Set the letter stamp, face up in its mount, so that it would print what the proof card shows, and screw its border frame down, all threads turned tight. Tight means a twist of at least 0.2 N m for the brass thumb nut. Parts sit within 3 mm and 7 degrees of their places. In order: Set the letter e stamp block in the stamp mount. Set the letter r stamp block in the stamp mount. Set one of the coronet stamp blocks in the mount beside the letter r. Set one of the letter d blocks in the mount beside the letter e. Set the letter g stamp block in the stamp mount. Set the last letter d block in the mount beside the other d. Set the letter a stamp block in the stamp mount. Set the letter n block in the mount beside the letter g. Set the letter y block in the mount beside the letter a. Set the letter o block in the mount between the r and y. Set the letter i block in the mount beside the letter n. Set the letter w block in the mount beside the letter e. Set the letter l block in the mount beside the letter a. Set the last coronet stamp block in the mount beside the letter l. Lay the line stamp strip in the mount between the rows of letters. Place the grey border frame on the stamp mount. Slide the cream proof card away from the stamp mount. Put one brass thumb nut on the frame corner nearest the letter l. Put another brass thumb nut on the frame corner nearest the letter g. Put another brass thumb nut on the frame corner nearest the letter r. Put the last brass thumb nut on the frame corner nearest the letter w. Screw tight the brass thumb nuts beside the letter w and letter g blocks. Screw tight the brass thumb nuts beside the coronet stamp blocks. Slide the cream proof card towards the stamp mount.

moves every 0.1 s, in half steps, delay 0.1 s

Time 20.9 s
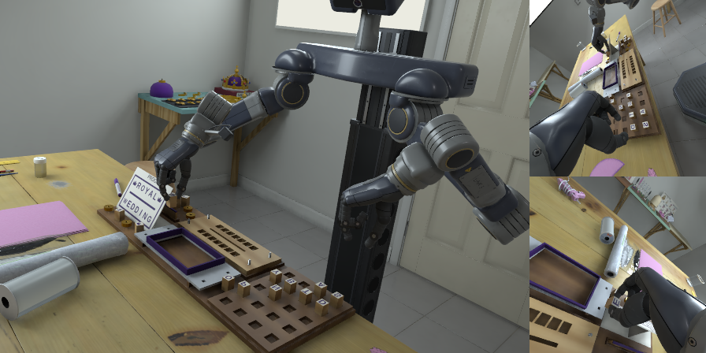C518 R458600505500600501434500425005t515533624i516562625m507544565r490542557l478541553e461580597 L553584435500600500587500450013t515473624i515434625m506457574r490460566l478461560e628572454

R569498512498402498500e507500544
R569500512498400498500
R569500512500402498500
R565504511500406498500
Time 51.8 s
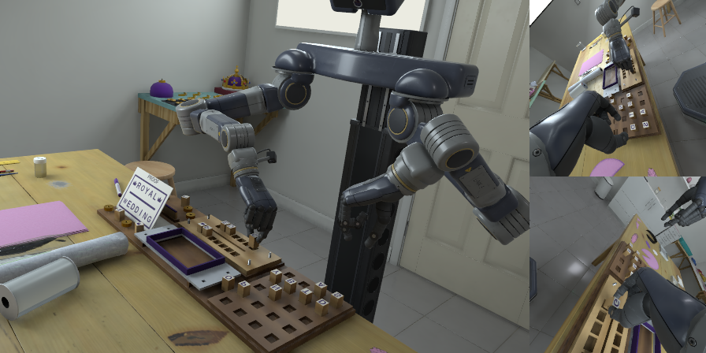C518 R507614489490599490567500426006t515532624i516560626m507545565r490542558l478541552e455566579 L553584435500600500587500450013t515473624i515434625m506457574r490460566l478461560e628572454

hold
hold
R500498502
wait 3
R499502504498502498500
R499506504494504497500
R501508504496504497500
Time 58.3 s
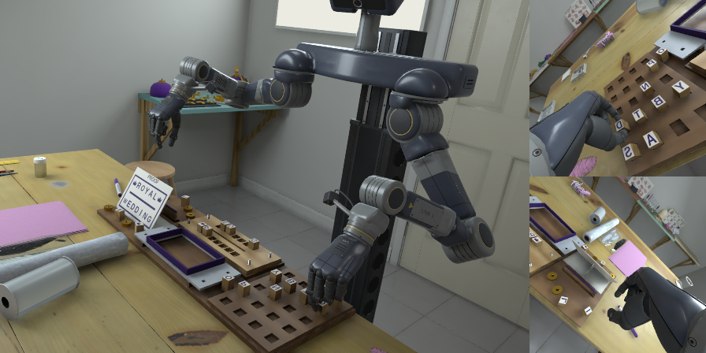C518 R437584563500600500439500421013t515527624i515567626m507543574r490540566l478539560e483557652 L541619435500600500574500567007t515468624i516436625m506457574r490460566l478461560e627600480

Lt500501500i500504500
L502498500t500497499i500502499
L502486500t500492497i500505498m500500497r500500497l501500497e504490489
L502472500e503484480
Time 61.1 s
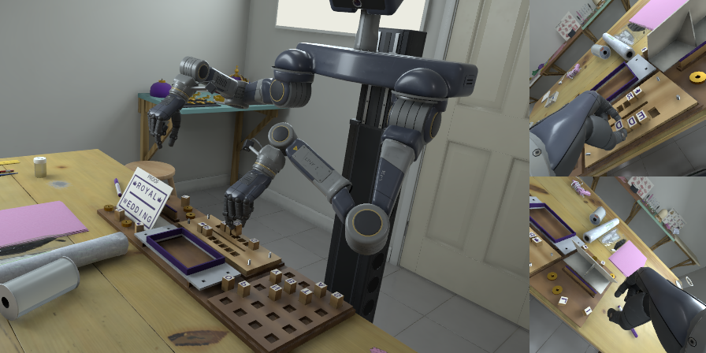C518 R437584563500600500439500421013t515527624i515567626m507543574r490540566l478539560e483557652 L495614502500600500574500567005t515467624i516438625m507455564r490458557l478459552e567595470

hold
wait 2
L504502501495498503500
L504506501491496507500
L504508503493498507500
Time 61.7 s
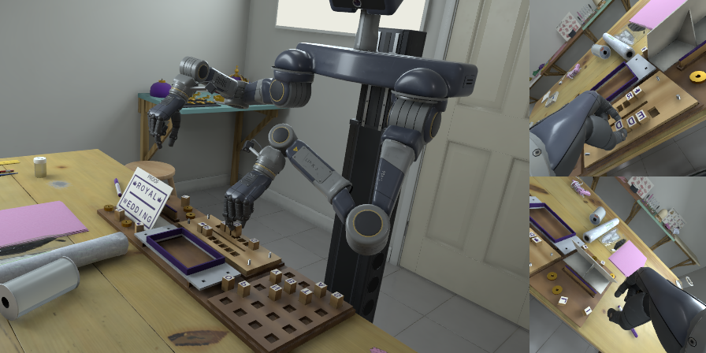C518 R437584563500600500439500421013t515527624i515567626m507543574r490540566l478539560e483557652 L495614502499600497574503567005t515467624i516438625m507455564r490458557l478459552e567595470

L502508502
L502508498
L502508498
L502506500
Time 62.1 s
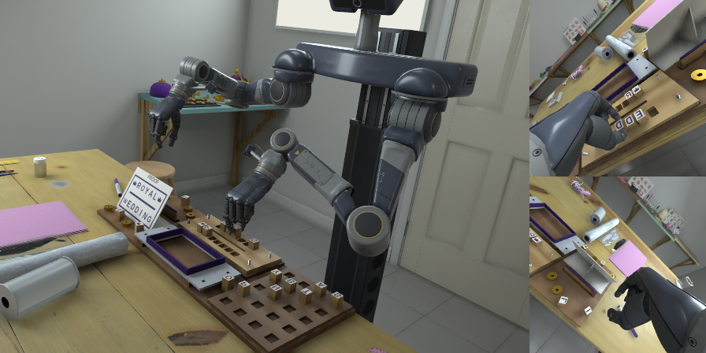C518 R437584563500600500439500421013t515527624i515567626m507543574r490540566l478539560e483557652 L495616502497600495573506568005t515467624i516438625m507455564r490458557l478459552e568596471

L502504500
hold
hold
hold
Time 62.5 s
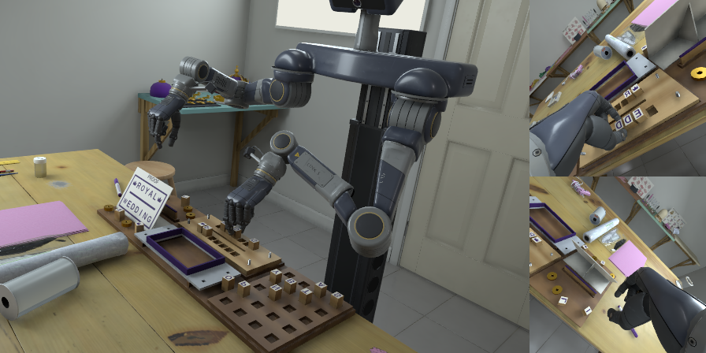C518 R437584564500600500439500421013t515527624i515567626m507543574r490540566l478539560e483557652 L495617502497600495573506568005t515467624i516438625m507455564r490458557l478459552e569597471

Lt500496499i500503499
L502500500t501500500i500501500
Lt500502500i500499500
L502496500t500503500i500497500
L502486500t500503500i500497500
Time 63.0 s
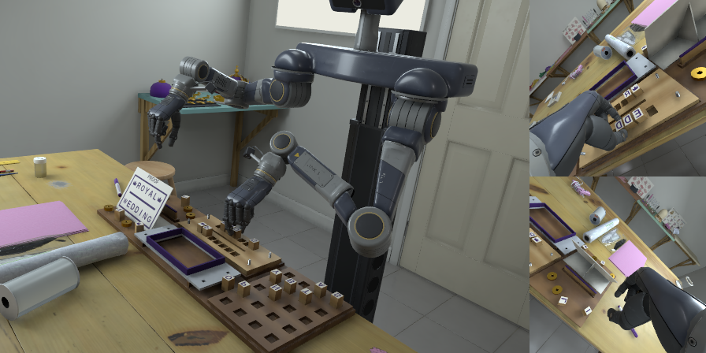C518 R437584564500600500439500421013t515527624i515567626m507543574r490540566l478539560e483557652 L495617502497600495573506568009t515469624i515436625m507455564r490458557l478459552e569597471

L504478499
L512474490t500503500m500501503r500500502l501502502
L522474479m500502504l501502503e509490483
L540484458500500498500m500502505r500502506l500501505e541498475
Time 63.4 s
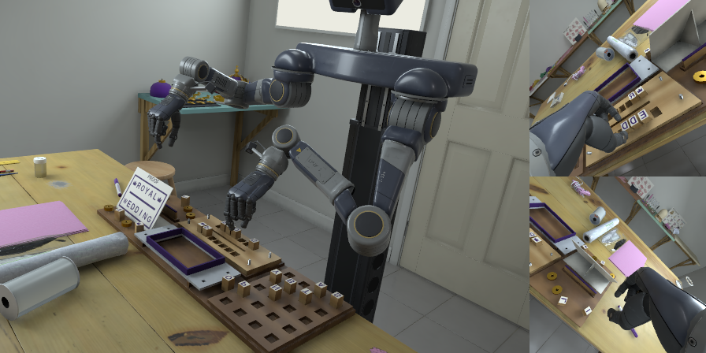C518 R437584564500600500439500421013t515527624i515567626m507543574r490540566l478539560e483557652 L497612500497600495573506568012t515472624i515434625m507457567r490458559l479460554e569595469

L557494439m499500507r500501504l500500504e577508475
L567498428502500498500r499500504l500500503e599512478
L569498427r500500502l501501502e604508485
L567500428502500498500m500499502r500500502l500500502e607504492
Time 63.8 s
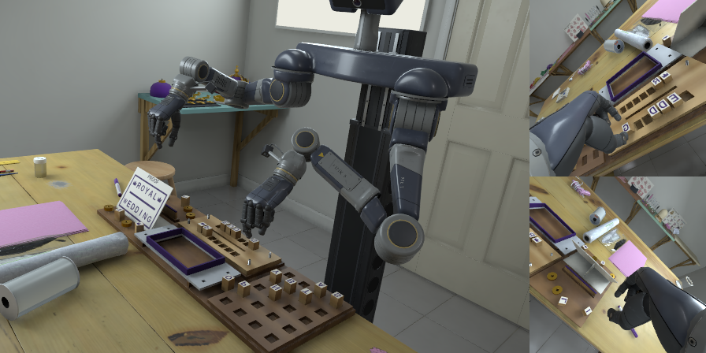C518 R437584563500600500439500421013t515527624i515567626m507543574r490540566l478539560e483557652 L511611485498600496573504568012t515473624i516434625m506457573r490459564l479461558e589597465

L567500428502500498500e609500501
L569500427502500498500r500500502l500500501e608494506
L570498425e605488512
L568498424502500498500e602482520
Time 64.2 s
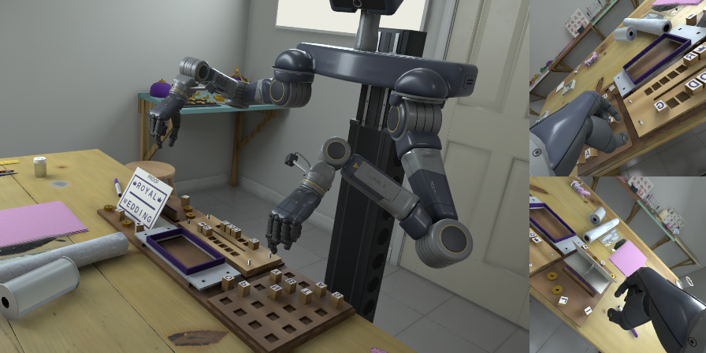C518 R437584563500600500439500421013t515527624i515567626m507543574r490540566l478539560e483557652 L525611469498600498574503567013t515473624i516434625m506456574r490459566l478461559e613596466

L567500426e595478526
L567500428502500498500
L562500434
L545500453
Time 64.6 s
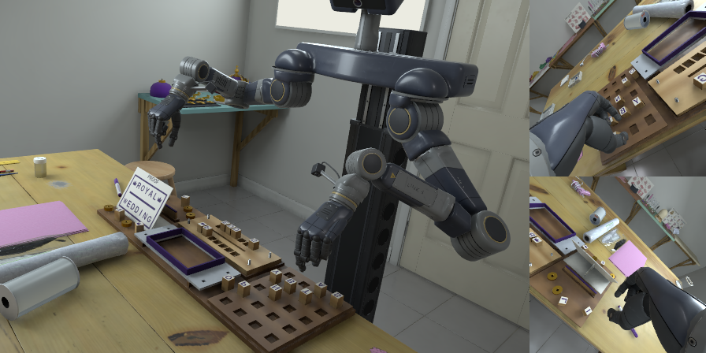C518 R437584563500600500439500421013t515527624i515567626m507543574r490540566l478539560e483557652 L539611454499600500574501567013t515473624i516434625m506456574r490459566l478461560e631591473

L527504474
L512506488500500498500
L505506497
L500504500
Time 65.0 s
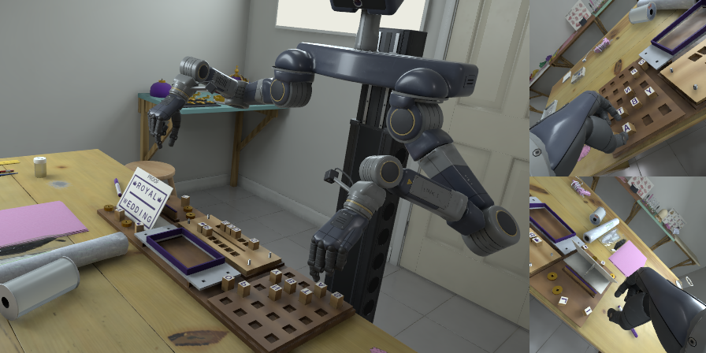C518 R437584563500600500439500421013t515527624i515567626m507543574r490540566l478539560e483557652 L543613450500600500574500567013t515473624i516434625m506456574r490459566l478461560e635591475

hold
hold
hold
L502508502
L502516502
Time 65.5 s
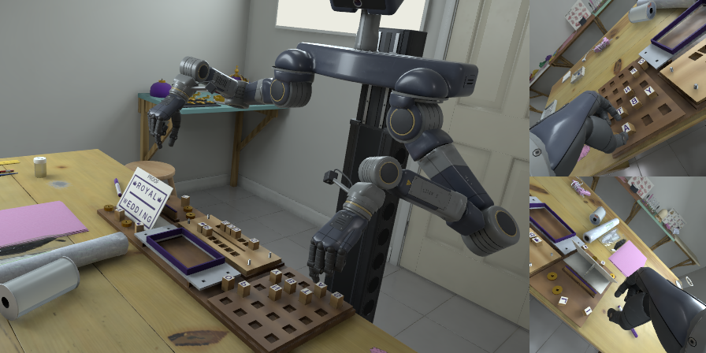C518 R437584563500600500439500421013t515527624i515567626m507543574r490540566l478539560e483557652 L542613450500600500574500567013t515473624i516434625m506456574r490459566l478461560e635591475

L502522500
L502524500t500496500i500503500
L502520500t500495500i500504500
L502512500i500504500
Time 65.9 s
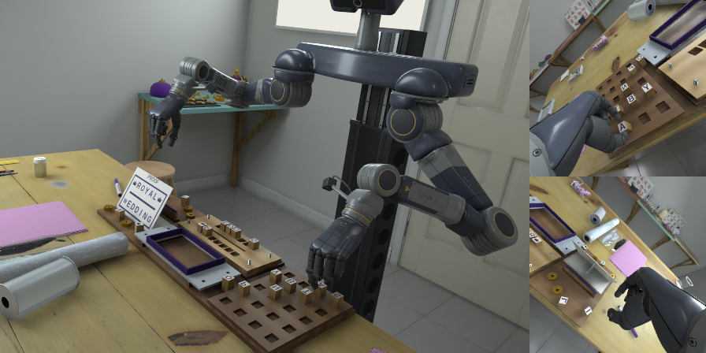C518 R437584563500600500439500421013t515527624i515567626m507543574r490540566l478539560e483557652 L542618450500600500574500567010t515471624i516435625m506456574r490459566l478461560e636592478

Lt500498500
Lt500496499i500504499m500500499r500500499
Lt500493498i500507498m500500497r500500497l501500497
hold
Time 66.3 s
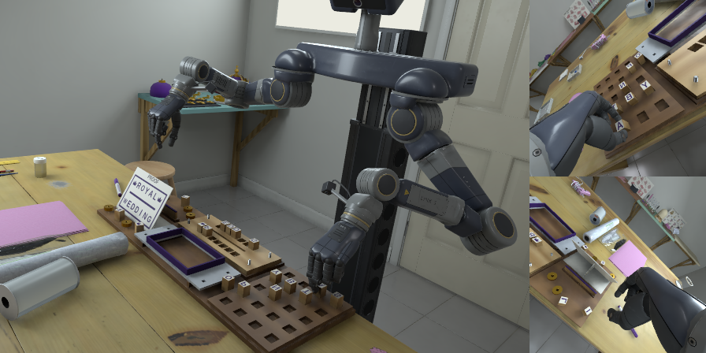C518 R437584563500600500439500421013t515527624i515567626m507543574r490540566l478539560e483557652 L542619450500600500574500567006t515468624i515438625m506456574r490459566l479461559e636593479

L502486500t500493498i501507498m500500497r500500497
L500470502m500500497r500500497l501500497
L497458504m500500497
L493454507m500500497r500500497
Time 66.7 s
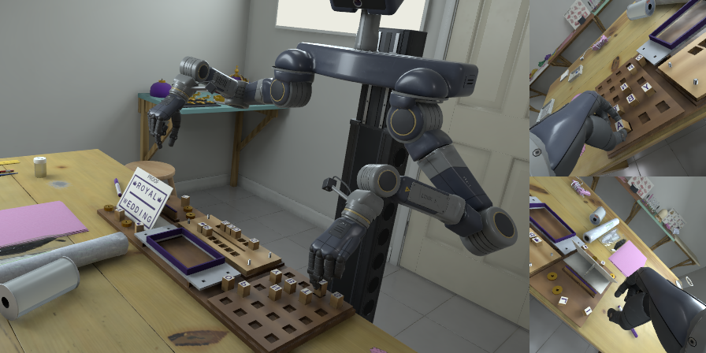C518 R437584563500600500439500421013t515527624i515567626m507543574r490540566l478539560e483557652 L542615451500600500574500567005t515467624i515438625m506456570r490459562l479461556e634592475

L470460523m500500497r500500497l500499498e460490450
L444472541e431494439
L428486551m500500497r499499498e410500444
L419496557e397504452
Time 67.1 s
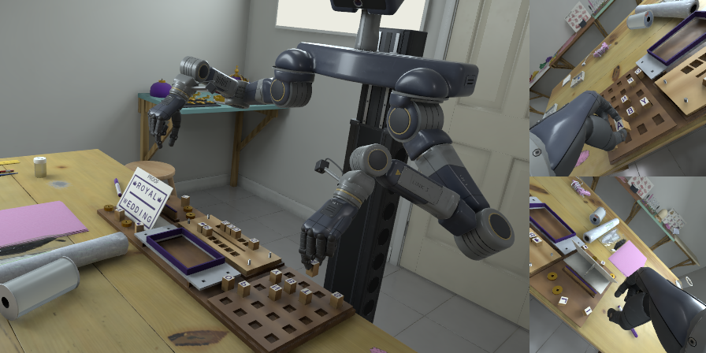C518 R437584563500600500439500421013t515527624i515567626m507543574r490540566l478539560e483557652 L533607457500600500574500567005t515467624i515438625m506456567r491460559l479460553e621590464

L417498561l500499499e389502461
L416498563e385498470
L416498563r500499499e386494480
L416500563e386492491
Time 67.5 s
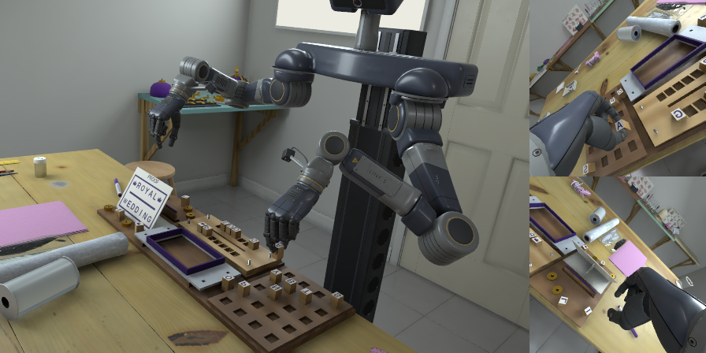C518 R437584563500600500439500421013t515527624i515567626m507543574r490540566l478539560e483557652 L515607470500600500574500567005t515467624i515438625m506456565r490459558l479459552e595590457

L417500561e388488501
L419500559e395486510
L425500556e408484517
L437504548e426488520
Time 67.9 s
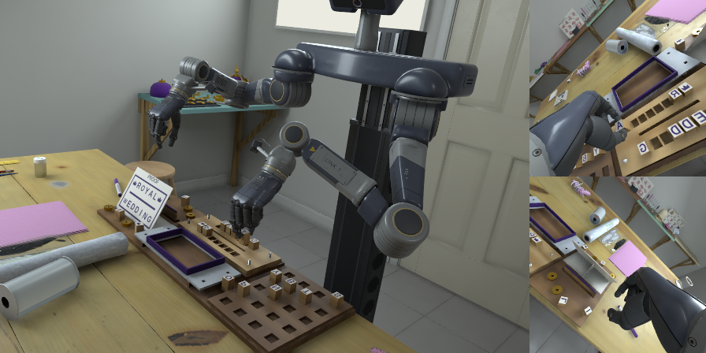C518 R437584563500600500439500421013t515527624i515567626m507543574r490540566l478539560e483557652 L496607483501600500574499567005t515467624i515438625m506456565r490458558l479459552e572587459

L462516530e461498516
L486524512e494508509
L500524502e509510506
L502520500e510508504
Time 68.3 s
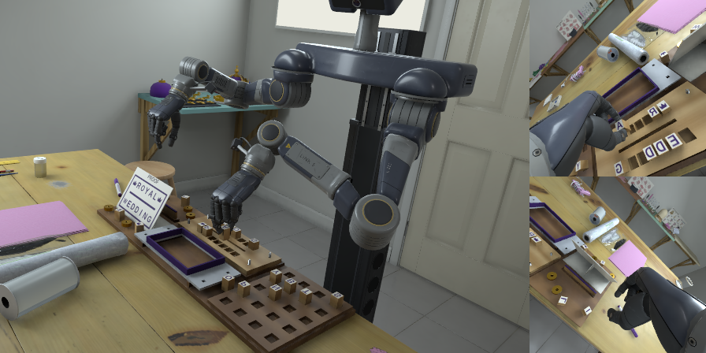C518 R437584564500600500439500421013t515527624i515567626m507543574r490540566l478539560e483557652 L489612488500600500574500567005t515467624i515438625m506456565r490458557l479459552e568587461

L502512500
hold
hold
hold
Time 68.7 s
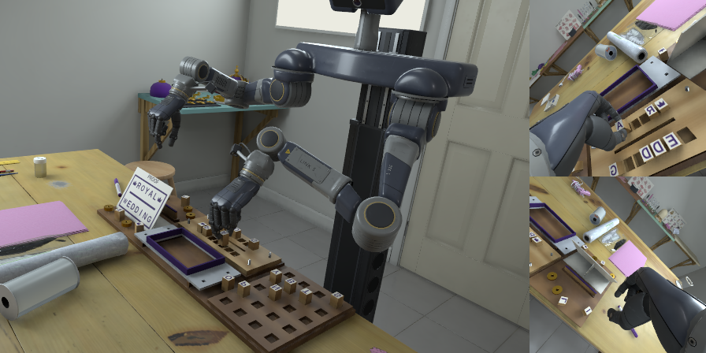C518 R437584564500600500439500421013t515527624i515567626m507543574r490540566l478539560e483557652 L488614488500600500574500567005t515467624i515438625m506456565r490458557l479459552e568588462

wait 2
L504502501497498504500
L504506501495496505500
L504508501
L504508501
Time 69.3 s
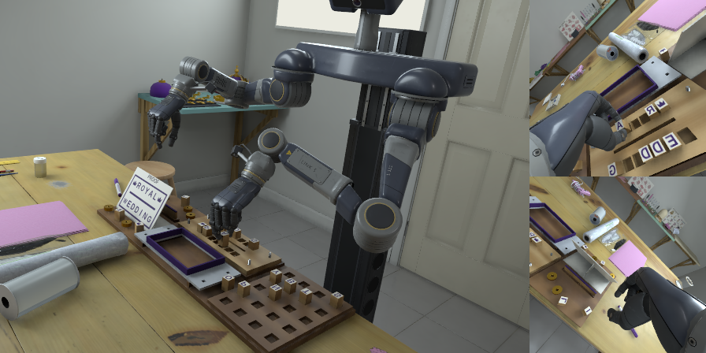C518 R437584564500600500439500421013t515527624i515567626m507543574r490540566l478539560e483557652 L489614488498600498573503568005t515467624i515438625m506456565r490458557l479459552e569589462

L504510501
L502510500
L502506498
L502502498
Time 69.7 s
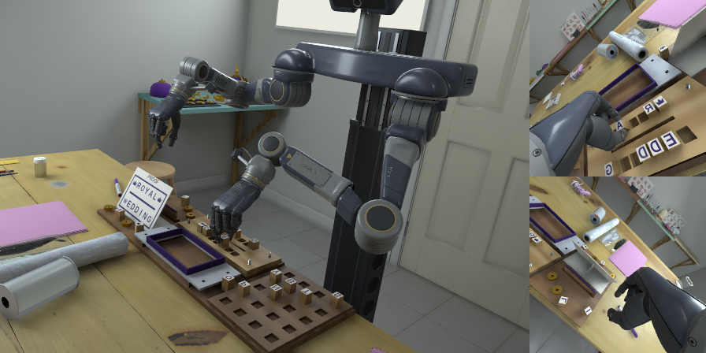C518 R437584564500600500439500421013t515527624i515567626m507543574r490540566l478539560e483557652 L489617488498600498573503568005t515467624i515438625m506456565r490458557l479459552e570590463

hold
hold
L502500500t501497499i501503499
Lt501500500i500501500
Lt500501500i500498500
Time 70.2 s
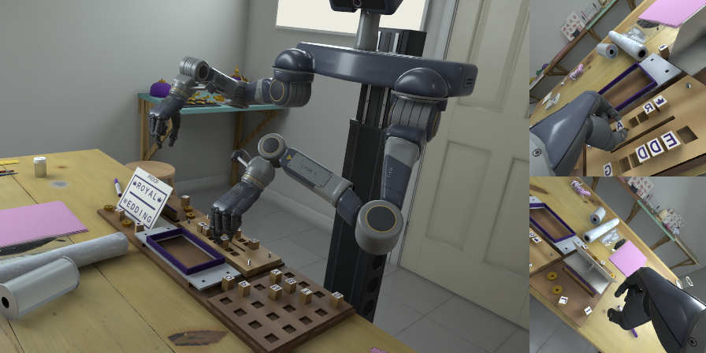C518 R437584564500600500439500421013t515527624i515567626m507543574r490540566l478539560e483557652 L489617488498600498573503568006t515468624i516438625m506456565r490458557l479459552e570590463

L502496500t500503500i500497500
L502486500i500497500
L504476499
L513474486t500502500m500501503r500501504l500501503
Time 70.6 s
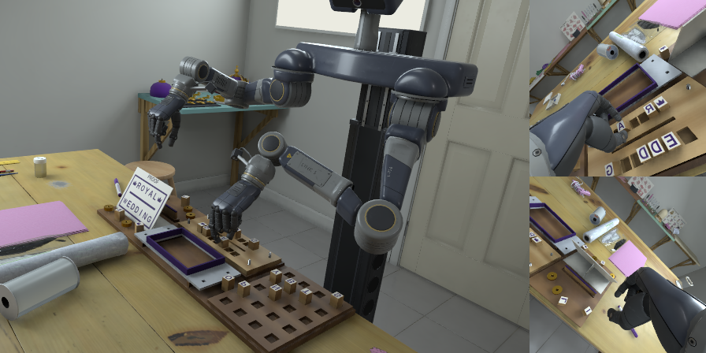C518 R437584564500600500439500421013t515527624i515567626m507543574r490540566l478539560e483557652 L489614488498600498573503568010t515471624i516435625m506456565r490458557l479459552e569589462

L523476470m500502504
L540484444m500500507e553496475
L554494424502502498500t500501500m500500505r500500502l500500502e580500473
L559500415m500499504r500500502e591504481
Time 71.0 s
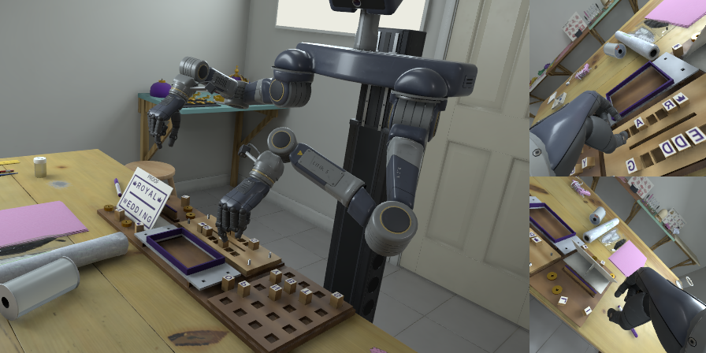C518 R437584564500600500439500421013t515527624i515567626m507543574r490540566l478539560e483557652 L496611477498600498573502568011t515472624i516434625m506457571r490459561l478460555e580589458

L559500415m500500502r500500502l500500502e591504489
L559498415m500500502r500500502e588502495
L559498415500500498500r500500502l500500502e585498500
L559500415r500500502e581494504
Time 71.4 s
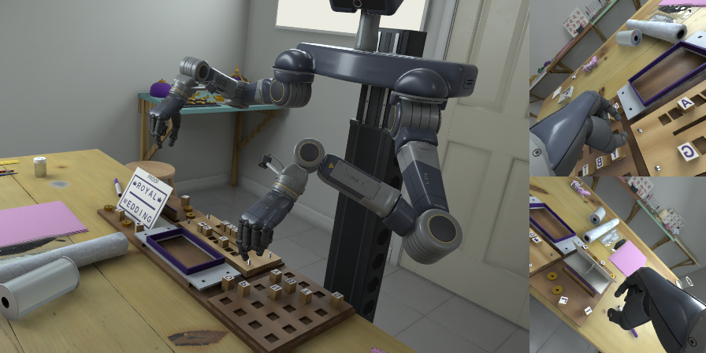C518 R437584563500600500439500421013t515527624i515567626m507543574r490540566l478539560e483557652 L509611458499600499574501568012t515472624i516434625m506457573r490459564l478460557e600589457

L557500418502500498500m500499501
L543502438r500501501l501500501
L527504462
L513506482
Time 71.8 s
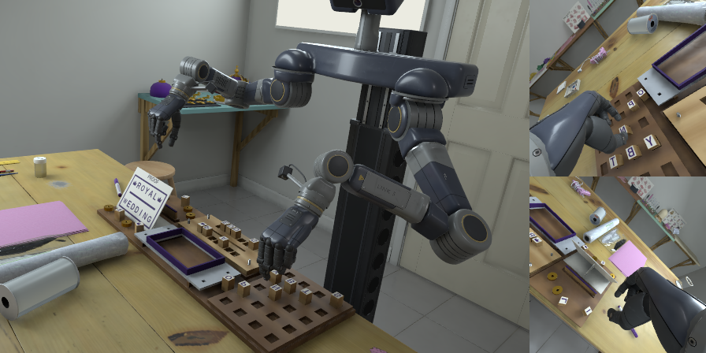C518 R437584563500600500439500421013t515527624i515567626m507543574r490540566l478539560e483557652 L518612444500600500574500568012t515472624i516434625m507456574r490460566l479460559e612588458

L505506497l500501501
hold
hold
hold
L502508500
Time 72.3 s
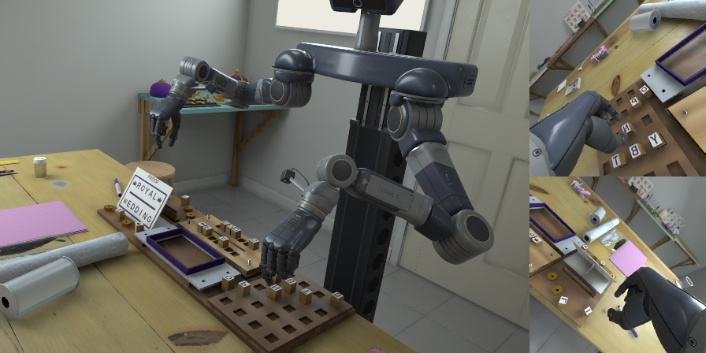C518 R437584563500600500439500421013t515527624i515567626m507543574r490540566l478539560e483557652 L519613444500600500574500568012t515472624i516434625m507456574r490460566l478461560e612589459

L502518500500502500500
L502524500
L502524500t500497500i500504500
L502520500t500496500i500505500
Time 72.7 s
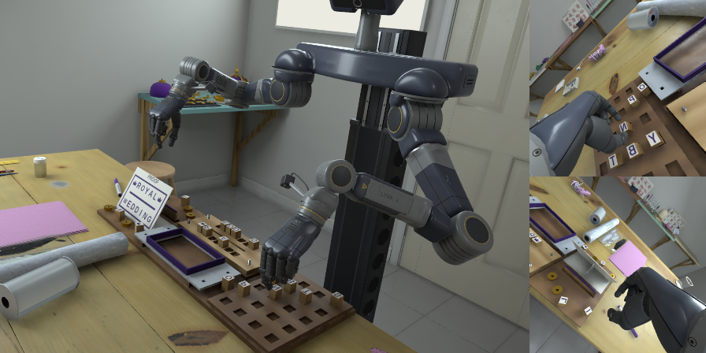C518 R437584563500600500439500421013t515527624i515567626m507543574r490540566l478539560e483557652 L519617444500600500574500567012t515472624i516434625m507456574r490460566l478461560e613591461

L502512500i500505500e504500503
L502504500t500497500i500503500e502498498
Lt500499500i500503499e500500498
Lt500495499i501507498m500500498r500499498l501499498
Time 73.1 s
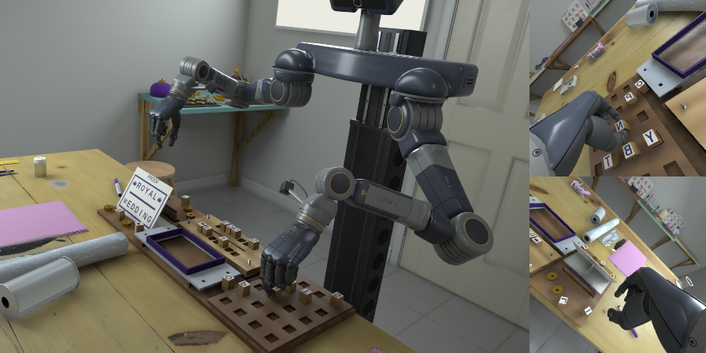C518 R437584563500600500439500421013t515527624i515567626m507543574r490540566l478539560e483557652 L519619444500600500574500567007t515469624i515438626m507456574r490460566l478461560e614591462

L502496500t500494498m500500497r500500497
L502484500t500492498i501507498m500500497l501500497
L502470502m500500497r500500497l500500497
L499454508m500500497r500500497
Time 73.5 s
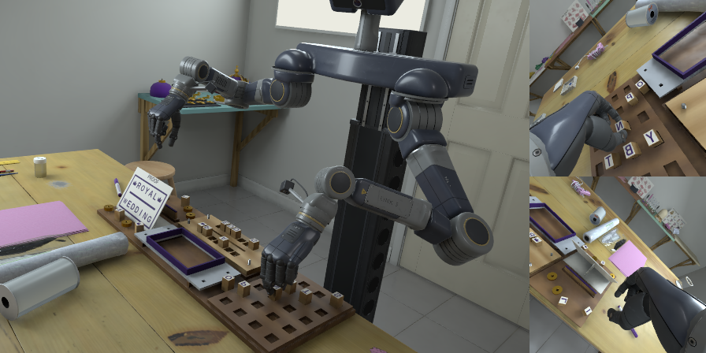C518 R437584563500600500439500421013t515527624i515567626m507543574r490540566l478539560e483557652 L519617444500600500574500567006t515469624i516440625m507456571r490460563l479461557e613590460

L495446519t501493498m500500497r500500497l500500498
L486446548m500500497r500500497l500499498e464478472
L479456577e446482474
L472472593m500500497r500499498l500499498e432492482
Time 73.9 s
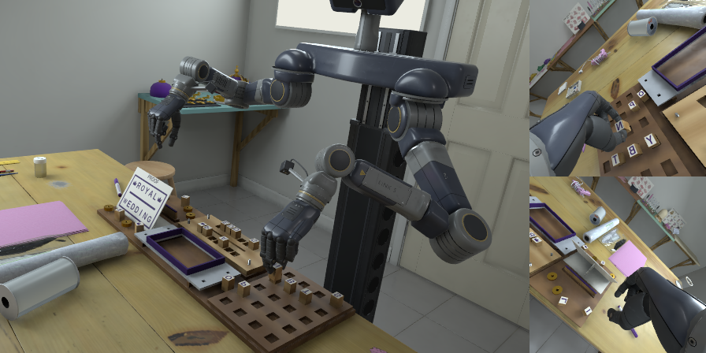C518 R437584563500600500439500421013t515527624i515567626m507543574r490540566l478539560e483557652 L516606451500600500574500567006t515468624i516440625m507456568r490460559l479460554e606586455

L469486600e422500491
L468496602e417502500
L470500602m500500498r500499499e412502507
L470500602e406500514
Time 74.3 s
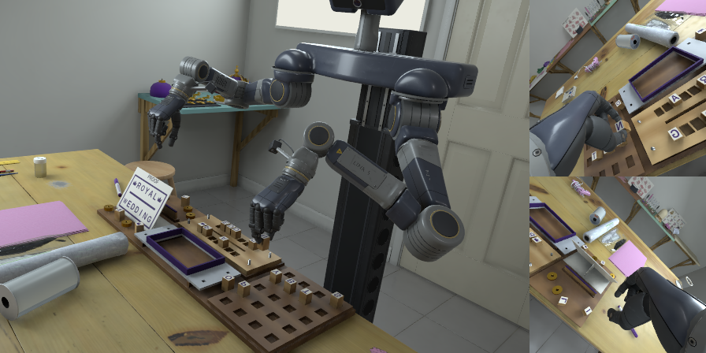C518 R437584563500600500439500421013t515527624i515567626m507543574r490540566l478539560e483557652 L509604473500600500574500567006t515468624i516440625m507456566r490459558l478459553e588586455

L471502598e407500521
L477510575e431502523
L486520548
L494532523
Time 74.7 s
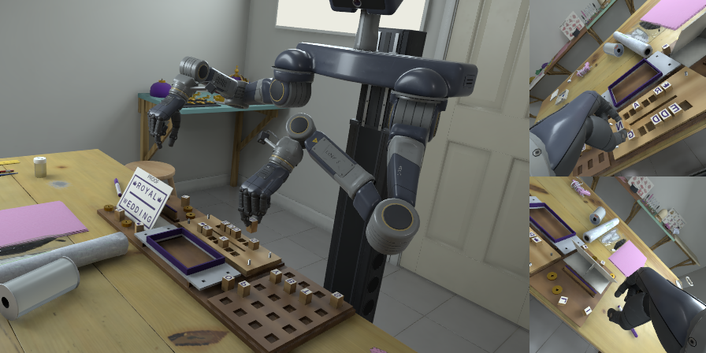C518 R437584564500600500439500421013t515527624i515567626m507543574r490540566l478539560e483557652 L503605492500600500574500567006t515468624i516440625m507456564r490459557l478459553e573587459

L501536506
L504532499
L502524500
L502514500
